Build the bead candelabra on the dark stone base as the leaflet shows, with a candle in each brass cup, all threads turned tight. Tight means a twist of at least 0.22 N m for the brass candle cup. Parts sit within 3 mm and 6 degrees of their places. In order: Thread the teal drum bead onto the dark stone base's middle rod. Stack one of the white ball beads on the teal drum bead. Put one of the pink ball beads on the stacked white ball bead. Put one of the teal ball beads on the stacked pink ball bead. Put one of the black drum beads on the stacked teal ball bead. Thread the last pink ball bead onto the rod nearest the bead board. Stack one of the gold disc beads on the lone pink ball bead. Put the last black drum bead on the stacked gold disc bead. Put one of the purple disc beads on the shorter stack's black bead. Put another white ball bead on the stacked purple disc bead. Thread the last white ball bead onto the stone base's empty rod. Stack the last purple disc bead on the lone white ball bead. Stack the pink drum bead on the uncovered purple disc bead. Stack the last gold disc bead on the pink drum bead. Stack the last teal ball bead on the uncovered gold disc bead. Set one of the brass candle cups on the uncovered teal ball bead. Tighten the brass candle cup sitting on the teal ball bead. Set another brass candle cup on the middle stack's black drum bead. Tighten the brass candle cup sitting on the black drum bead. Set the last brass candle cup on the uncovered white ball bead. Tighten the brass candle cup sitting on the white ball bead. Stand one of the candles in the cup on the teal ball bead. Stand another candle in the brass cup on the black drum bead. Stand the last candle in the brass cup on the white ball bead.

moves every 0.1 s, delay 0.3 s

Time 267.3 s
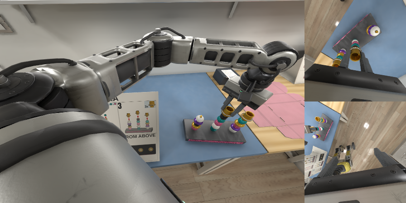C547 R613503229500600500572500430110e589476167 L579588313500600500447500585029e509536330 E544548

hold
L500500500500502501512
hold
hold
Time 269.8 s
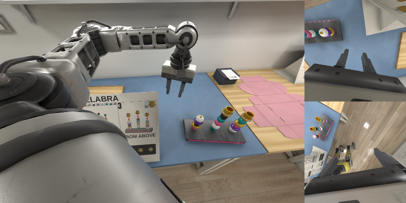C547 R613503229500600500572500430110e589476167 L525583333499600495406501533041e457535343 E544548

L456504513498482501500
L456504513499482500500
L456505512499482500500
L456505511499482500500
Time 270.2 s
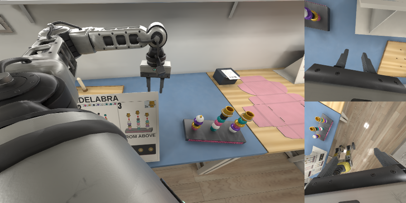C547 R613503229500600500572500430110e589476167 L505585339500600492400500506041e436534338 E544548

L455505511499482500500
L455506510499482500500
L455506509499482500500
L455506507499482500500e476495470
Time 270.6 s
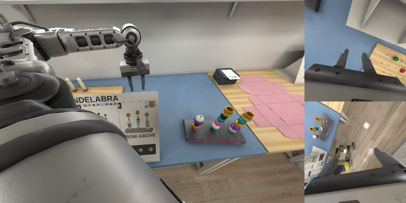C547 R613503229500600500572500430110e589476167 L485587345503600491403501477041e418532326 E544548

L455506507499482500500
L455507507499482500500
L455508505499482500500
L455508504499482499500
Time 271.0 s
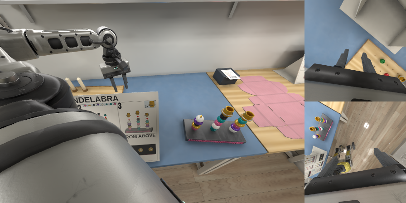C547 R613503229500600500572500430110e589476167 L465590348506599490413500451041e406529313 E544548

L455508503499482499500
L455508502499482500500e491499477
L455508501499482500500
L455508501500482499500
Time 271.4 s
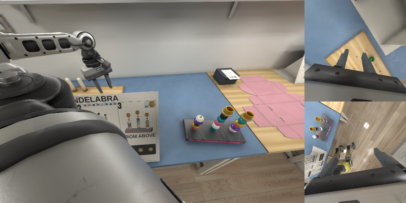C547 R613503229500600500572500430110e589476167 L445593351510599491430500429041e398526300 E544548

L455509500500482499500
L455510499499482499500
L455510498499482500500e496504485
L455510497500482500500
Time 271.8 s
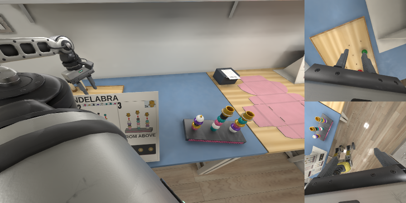C547 R613503229500600500572500430110e589476167 L425597351513599493453500412041e395525290 E544548

L455510495500482499500
L455510495500482499500
L456511494500482499500
L456511494500482499500
